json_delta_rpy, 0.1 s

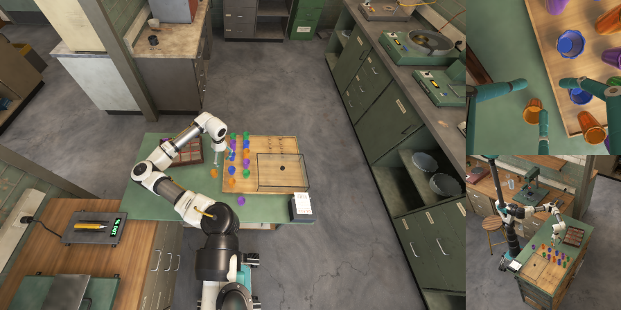R 71 -631 98, -1 -1 -100, -68 73 0, 56, tips 0 -34 200, 30 17 200, -29 18 199. Base. Head -88 58. Camera -17 -80 1050, 2 -52 -85, -100 -3 0

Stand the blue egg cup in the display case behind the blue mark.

{"arm": {"position": {"x": -13.1, "y": 7.4, "z": -3.8}}}
